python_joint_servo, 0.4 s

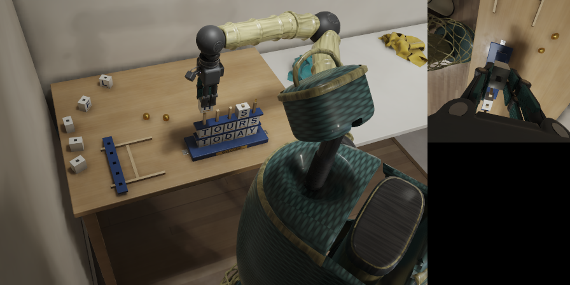R joints 115 59 90 128 -67 -98 14, 528 -211 265, 0 0 -100, 84 -54 0, 31. Torso joints 588. Base. Camera -58 623 1178, 36 -56 -75, -80 -60 6
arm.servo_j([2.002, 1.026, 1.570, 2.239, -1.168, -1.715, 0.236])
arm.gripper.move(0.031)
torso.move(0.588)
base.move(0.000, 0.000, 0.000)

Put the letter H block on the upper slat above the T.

arm.servo_j([1.968, 1.031, 1.564, 2.256, -1.204, -1.695, 0.241])
arm.gripper.move(0.022)
